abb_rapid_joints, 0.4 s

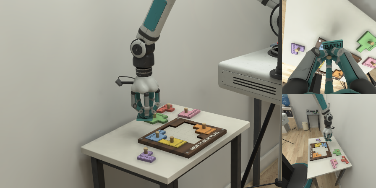R joints -23 48 103 1 29 126, 544 204 103, 0 1 -100, -24 -97 -1, 8, tips 0 -12 146, 11 -4 146, 7 10 147, -7 10 146, -12 -4 146. Torso joints 812. Base. Camera -769 1166 752, 77 -55 -33, -60 -80 -6
MoveAbsJ [-22.5,47.7,102.7,0.8,29.1,125.8], vmax, fine, tool0;
g_MoveTo 8.3;
Set_thumb [0.0,-11.6,145.8];
Set_index [11.0,-3.7,145.9];
Set_middle [7.2,9.7,146.6];
Set_ring [-7.4,10.5,145.9];
Set_little [-11.5,-3.8,146.3];
Set_torso [811.8];
Set_base [0.0,0.0,0.0];

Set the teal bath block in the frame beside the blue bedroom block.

MoveAbsJ [-16.4,46.2,111.4,0.2,22.3,147.8], vmax, fine, tool0;
g_MoveTo 0.0;
Set_thumb [0.0,-6.5,143.0];
Set_index [3.2,-0.8,141.1];
Set_middle [1.2,2.0,141.7];
Set_ring [-2.5,4.2,141.8];
Set_little [-2.7,-1.1,141.3];
